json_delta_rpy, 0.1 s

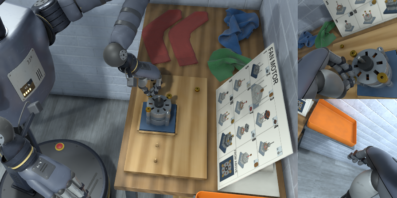R 402 -272 278, 0 0 -100, 100 0 0, 96, tips 15 -12 123, 21 106 124, 4 106 125, -13 107 122, -28 104 102. L 424 206 120, 1 -1 -100, -74 -67 0, 0, tips 19 -41 122, 24 -55 124, 6 -56 125, -10 -42 56, -22 -42 51. Camera 721 -523 1049, -24 58 -78, 92 38 0

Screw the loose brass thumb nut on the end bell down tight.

{"right": {"position": {"x": 0.0, "y": -0.1, "z": 0.0}}, "left": {"position": {"x": 0.0, "y": -0.6, "z": -0.1}, "rotation": {"roll": -0.2, "pitch": -0.1, "yaw": -8.9}}}
